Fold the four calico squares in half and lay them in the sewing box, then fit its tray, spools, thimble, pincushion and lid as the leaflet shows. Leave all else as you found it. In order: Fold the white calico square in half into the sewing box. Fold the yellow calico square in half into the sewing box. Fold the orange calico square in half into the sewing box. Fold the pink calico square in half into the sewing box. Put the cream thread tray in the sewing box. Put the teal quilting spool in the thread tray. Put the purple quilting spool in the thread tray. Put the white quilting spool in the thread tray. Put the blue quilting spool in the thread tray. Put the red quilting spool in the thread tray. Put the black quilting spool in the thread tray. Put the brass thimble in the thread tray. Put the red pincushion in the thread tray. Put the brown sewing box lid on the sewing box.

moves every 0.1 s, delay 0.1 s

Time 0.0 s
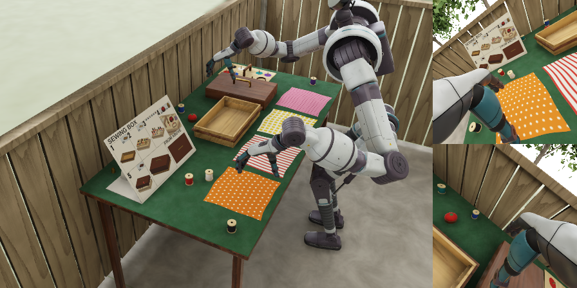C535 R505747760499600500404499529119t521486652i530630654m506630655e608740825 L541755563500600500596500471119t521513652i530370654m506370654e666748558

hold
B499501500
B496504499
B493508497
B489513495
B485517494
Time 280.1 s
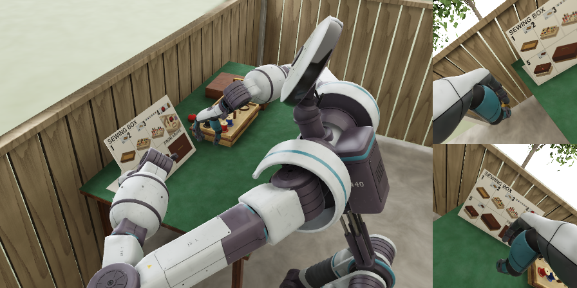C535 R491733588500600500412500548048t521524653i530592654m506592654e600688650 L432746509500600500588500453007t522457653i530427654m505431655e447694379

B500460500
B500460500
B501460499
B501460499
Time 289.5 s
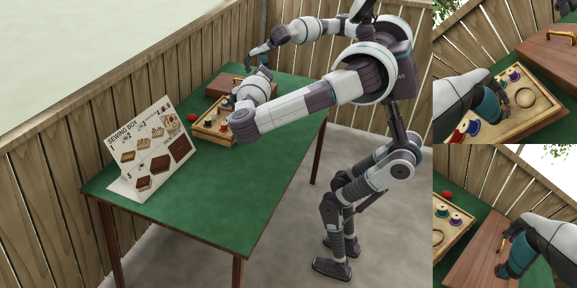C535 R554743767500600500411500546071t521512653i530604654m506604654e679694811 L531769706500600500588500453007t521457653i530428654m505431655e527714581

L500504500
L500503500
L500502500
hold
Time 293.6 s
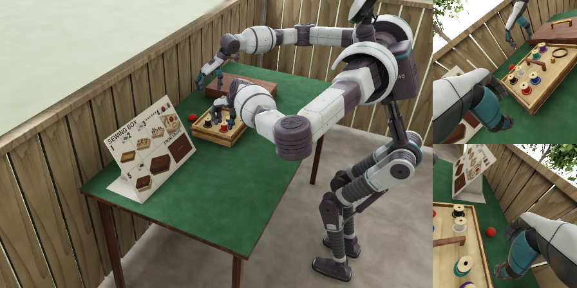C535 R488751728501600500406501465071t521512653i530604654m506604654e618699786 L508749638500600500569500428050t521477653i530407655m506407655e559680511

R465514472500489500500 L489502467500504500500
R467516473500489501500 L490502470500504500500
R473519475500489501500 L491502475500504500500
R478521479500490501500 L493501479500504500500
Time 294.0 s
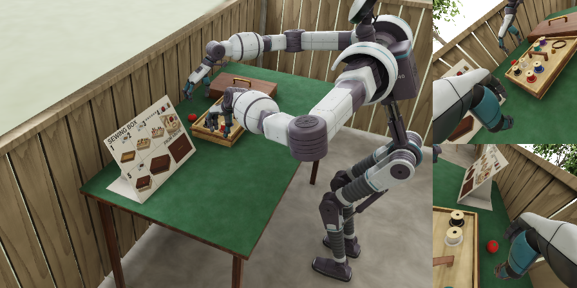C535 R474758716501600500414500449071t521512653i530604654m506604654e603702771 L503750624500600500565500424050t521477653i530407655m506407655e568675503

R485524485500492501500 L495501485500503499500
R491526489500495501500 L498501491500502499500
R495521493500497501500e494507488 L498500495500501500500
R497513496500498500500 L499500497
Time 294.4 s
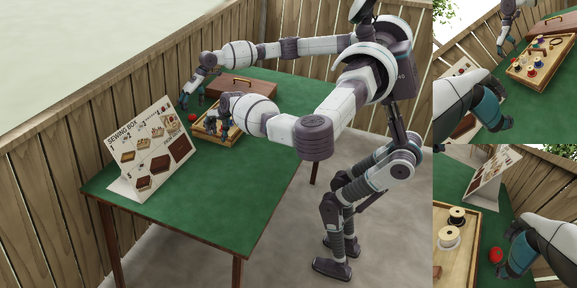C535 R468768710500600500420500440071t521512653i530604654m506604654e595707759 L501750618500600500561500421050t521477653i530407655m506407655e572672501

hold
hold
R500500501
hold
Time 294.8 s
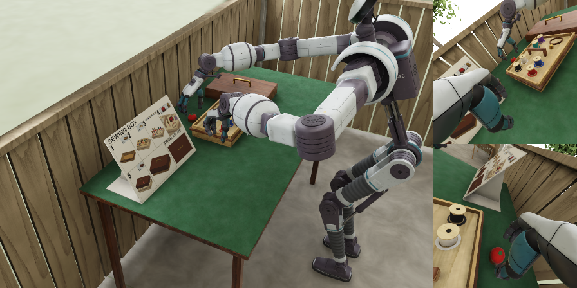C535 R467770709500600500421500439071t521512653i530604654m506604654e594708757 L501750618500600500561500421050t521477653i530407655m506407655e572672500

hold
hold
R500504500i500499500m500499500
R500509500
R500511500501500501500t500501500
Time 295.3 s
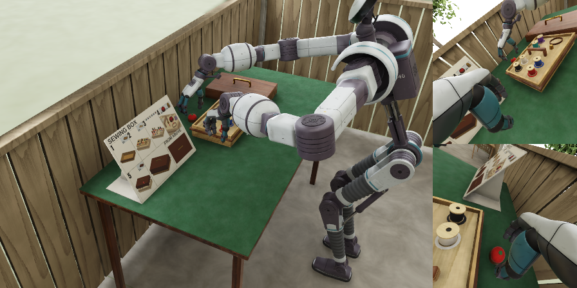C535 R467771709500600500420500439071t521512653i530604654m506604654e594708757 L501750618500600500561500421050t521477653i530407655m506407655e572672500

R499510500
R499510500
R500511499
R500511499
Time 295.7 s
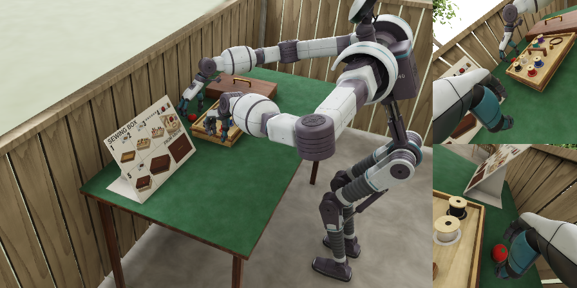C535 R467776709500600501420500439070t521513653i530603654m506603654e594711755 L501750618500600500561500421050t521477653i530407655m506407655e572672500

R500511500
R500510500
R500509500
R500505500
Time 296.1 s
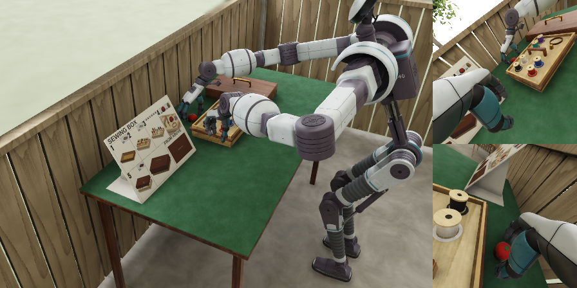C535 R467781709500600501420500440070t521513653i530603654m506603654e595713754 L501750618500600500561500421050t521477653i530407655m506407655e572672500

R500502500
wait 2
Rt500504500i500496500m500497500
Rt500505500i500495500m500495500
Rt500505500i500495500m500495500
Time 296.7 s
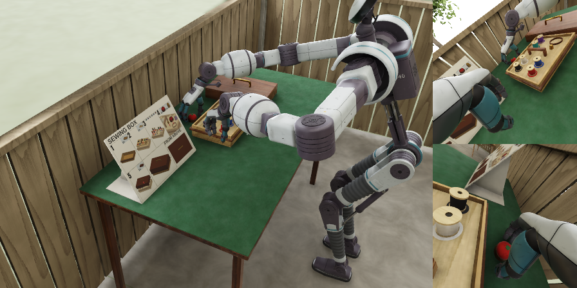C535 R467782709500600501420500439066t521515653i530601654m506602654e595714753 L501750618500600500561500421050t521477653i530407655m506407655e572672500

Rt500504500i500495500m500495500
Rt500504500i500495500m500495500
Rt500504500i500495500m500495500
Rt500504500i500495500m500495500
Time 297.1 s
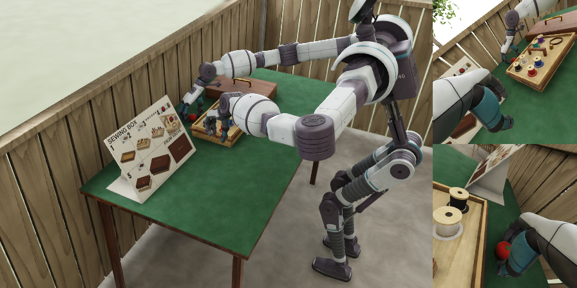C535 R467782709500600501420500439054t522520653i530594654m506595654e595714753 L501750618500600500561500421050t521477653i530407655m506407655e572672500

Rt500504500i500495500m500495500
Rt500504500i500495500m500495500
Rt500504500i500495500m500495500
Rt500499500i500501500m500495500
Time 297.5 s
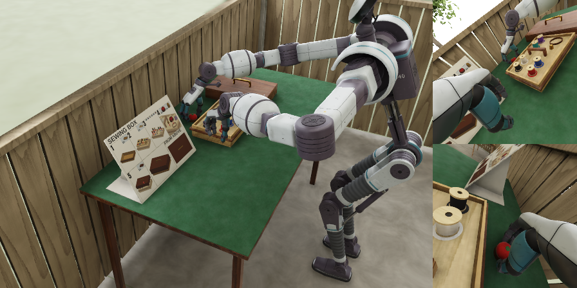C535 R467782709500600501420500439044t522524653i530589655m506588654e595714754 L501750618500600500561500421050t521477653i530407655m506407655e572672500

Ri500501500m500495500
Rt500503500i500497500m500500499
Rt500509499i500494499m500500499
Rt501513498i500492498m500499499
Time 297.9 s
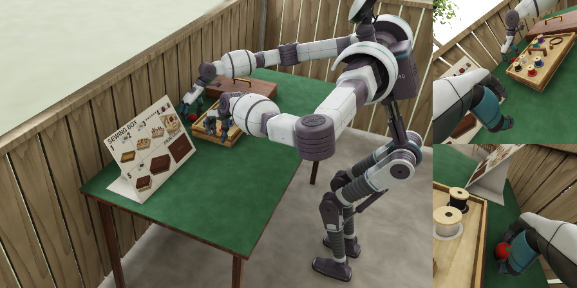C535 R467782709500600501420500439043t522523653i530588655m506586654e595714754 L501750618500600500561500421050t521477653i530407655m506407655e572672500

hold
Rm500497500
Ri500492499
hold
Rm500497499
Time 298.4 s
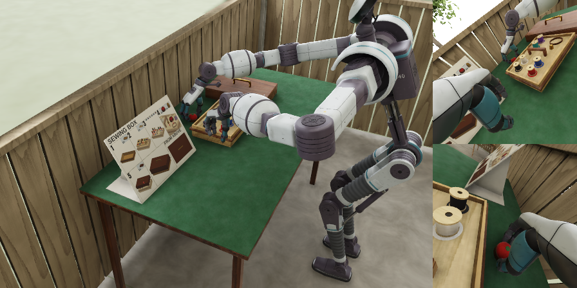C535 R467782709500600501420500439041t521525653i530588654m506586654e595714754 L501750618500600500561500421050t521477653i530407655m506407655e572672500

hold
hold
R500495500
R500488500
R500478500
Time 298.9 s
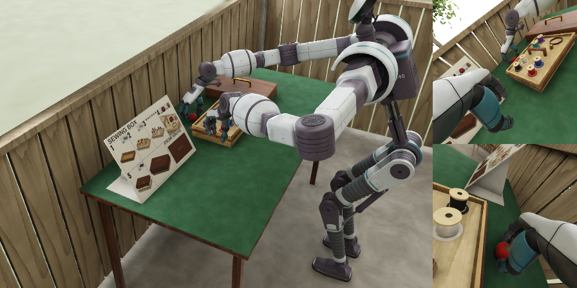C535 R467780709500600501420500440041t522525653i530588655m506586654e595714754 L501751618500600500561500421050t521477653i530407655m506407655e572672500

R501471500499500499500e499484509
R503464501
R507460502
R512463504500502500500
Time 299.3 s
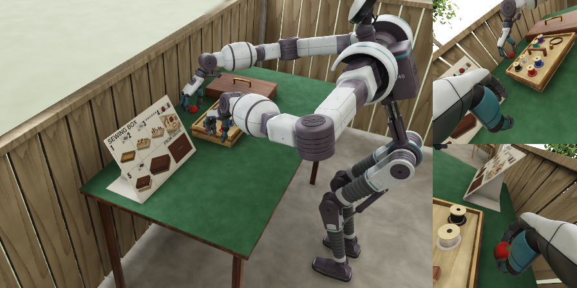C535 R467769709500600500420500439041t522525653i530588655m506586654e595708758 L501751618500600500561500421050t521477653i530407655m506407655e572672500

R517470504
R524478505499503499500e518490527
R530483506499504499500e523491531
R537487507500504499500
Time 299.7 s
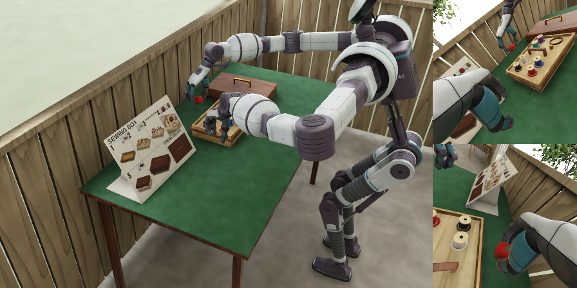C535 R477755711500600500418500443041t522525653i530588655m506586654e600702768 L501751618500600500561500421050t521477653i530407655m506407655e572672500

R542490507500504500500
R543493507499505500500
R543496507499505499500
R542499506499504499500e531498524
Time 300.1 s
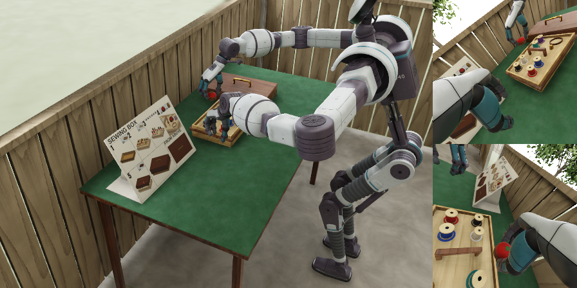C535 R494751714499600500414499449041t522525653i530588655m506586654e614701782 L501750618500600501561500421050t521477653i530407655m506407655e573672500

R541501505500504499500
R540503505500504499500
R541505505499504498500
R540505505499504499500
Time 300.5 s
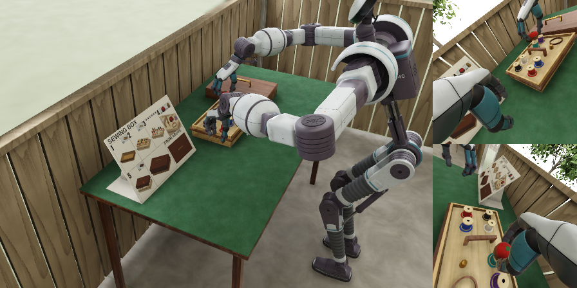C535 R512751717499600500411499454041t522525653i530588655m506586654e628701792 L501751618500600500561500421050t521477653i530407655m506407655e572672500

R539506504500504499500
R539509503500504499500e530502514
R537513503500503499500e529503512
R527517502500502499500e522506507
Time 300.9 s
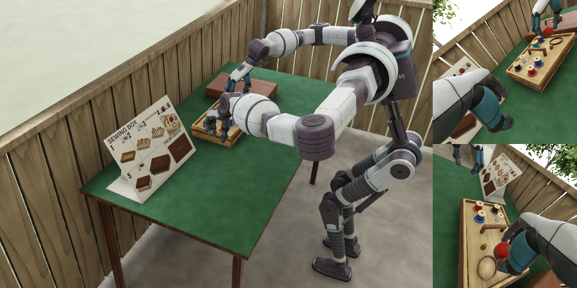C535 R529754719499600500408499460041t522525653i530588655m506586654e642703799 L501750618500600500561500421050t521477653i530407655m506407655e572672500

R516519501500502499500
R506517500
R501512501
R500506500
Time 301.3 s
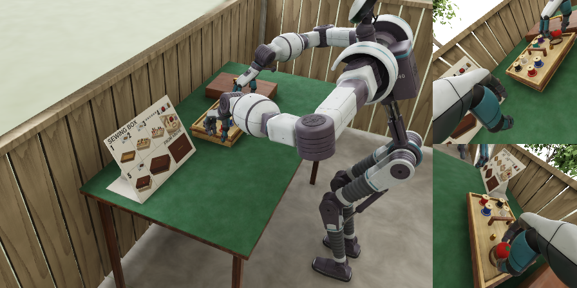C535 R536762719500600500407500462041t522525653i530588655m506586654e649706801 L501750618500600500561500421050t521477653i530407655m506407655e572672500

hold
hold
hold
hold
R498501502
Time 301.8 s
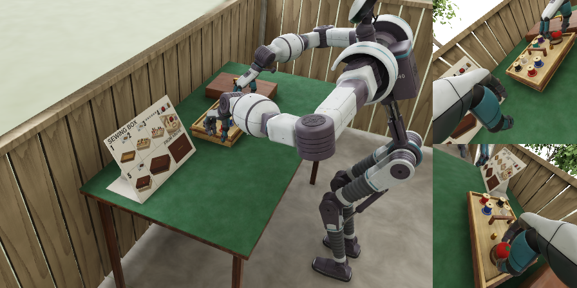C535 R536762719500600500407500462041t522525653i530588655m506586654e649707801 L501750618500600500561500421050t521477653i530407655m506407655e572672500

R497502504
R498503503
R500503501501500501500
R500503500
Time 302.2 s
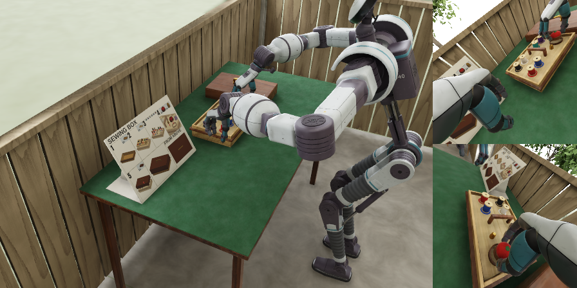C535 R535763720500600500407500462041t522525653i530588655m506586654e649707801 L501750618500600500561500421050t521477653i530407655m506407655e572672500

R500504500500500500500
R500504500
R500504500
R500504500
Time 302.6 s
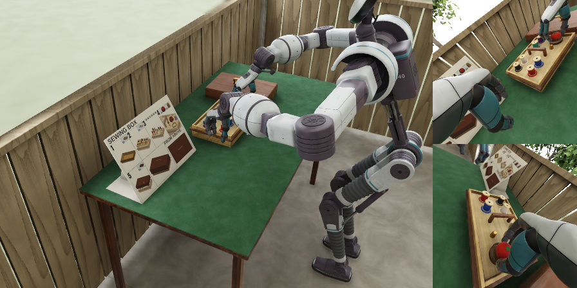C535 R535765720500600501407500462041t522525653i530588655m506586654e650708800 L501750618500600500561500421050t521477653i530407655m506407655e572672500

R500504500
R500504500
R500504500
R500504500
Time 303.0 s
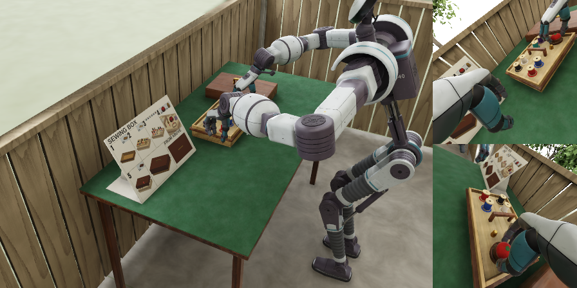C535 R535767720500600501407500462041t522525653i530588655m506586654e650709800 L501750618500600500561500421050t521477653i530407655m506407655e572672500

R500504500
R500504500
R500500500
hold
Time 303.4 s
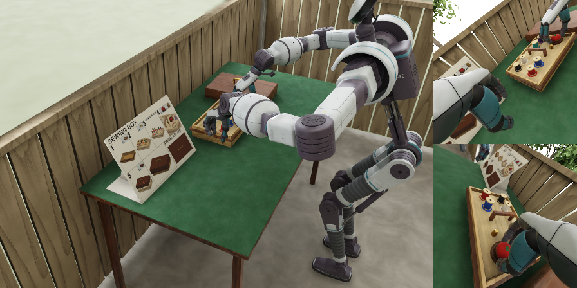C535 R535768720500600501407500462041t522525653i530588655m506585654e650710800 L501750618500600500561500421050t521477653i530407655m506407655e572672500

hold
hold
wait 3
Rt500505500i500496500m500499500
R501500500t500499500i500501500m500501500
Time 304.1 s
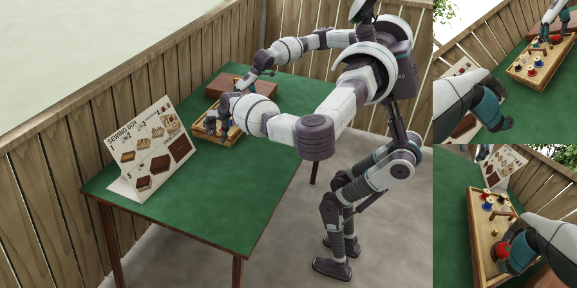C535 R535768720500600501407500462041t522525653i530588655m506586654e650710800 L501750618500600500561500421050t521477653i530407655m506407655e572672500

hold
Rm500501500
Rt500499500i500501500m500501500
Ri500502500m500502500
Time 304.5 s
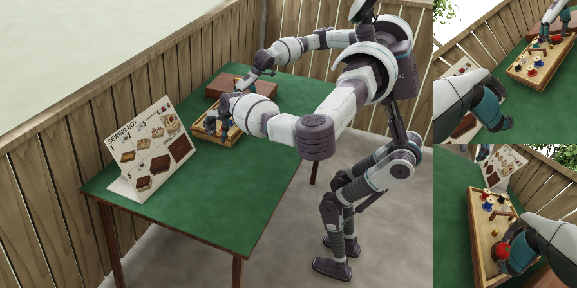C535 R535768720500600501407500462044t521523653i530589655m506587654e650710800 L501750618500600500561500421050t521477653i530407655m506407655e572672500

Rt500495500i500506500m500507500
Rt500495500i500506500m500511500
Rt500497500m500511500
Rt501500500m500504500
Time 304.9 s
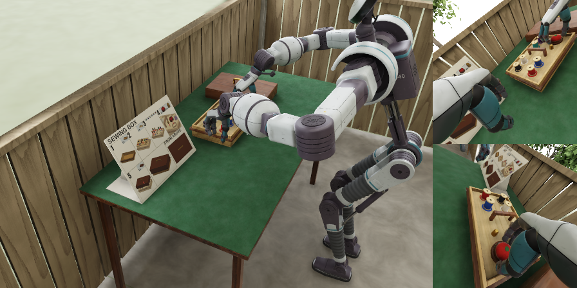C535 R535768720500600501407500462056t521519653i530595655m506596654e650710800 L501750618500600500561500421050t521477653i530407655m506407655e572672500

Rt500501500m500499500
hold
hold
R499494500
R499486500
